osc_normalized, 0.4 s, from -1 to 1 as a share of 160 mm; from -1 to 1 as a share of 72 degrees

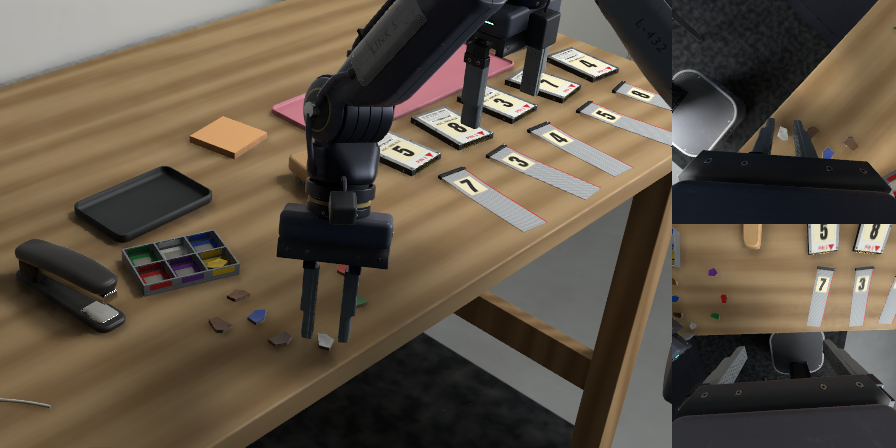R 438 84 197, 0 0 -100, 0 -100 0, 110. L 436 368 33, -19 28 -94, 82 57 0, 26. Camera -101 1061 720, 52 -67 -54, -76 -65 7

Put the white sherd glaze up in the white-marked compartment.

[0.000, 0.000, 0.000, 0.000, 0.000, 0.000, -1.00, 0.002, -0.006, -0.091, 0.000, 0.000, 0.000, 0.67]
